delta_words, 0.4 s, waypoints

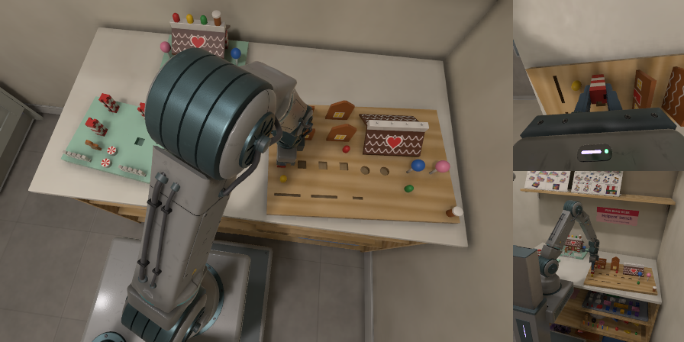R 77 725 306, 0 100 0, 5 0 100, 26. Base. Camera 797, 0 94 34, 100 0 0

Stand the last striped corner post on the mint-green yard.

R left 13 up 33 away 2 ccw 2 close 26 B500500500
